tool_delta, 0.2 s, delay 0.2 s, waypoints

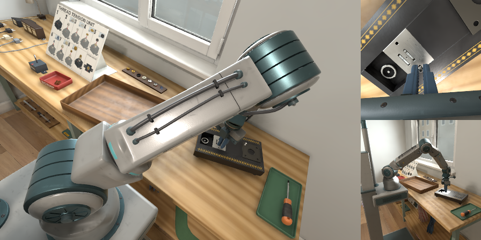R 288 585 489, 0 100 0, 64 0 -77, 7. Base. Camera 662, 13 69 71, 98 -18 0

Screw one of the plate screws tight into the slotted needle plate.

R498497500500500500493 B500500500
